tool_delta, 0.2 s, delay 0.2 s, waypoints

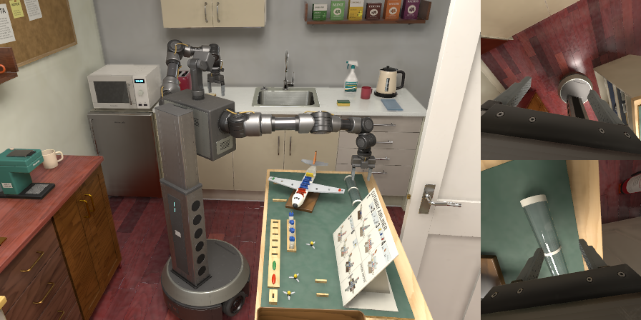R 597 995 1685, 0 100 0, 99 0 -12, 68. L -176 756 2432, 0 100 0, 75 0 -66, 110. Base. Camera 1080, -1 46 89, 100 2 0

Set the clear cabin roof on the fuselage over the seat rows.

R487484480500500500500 L500499501 B500500500
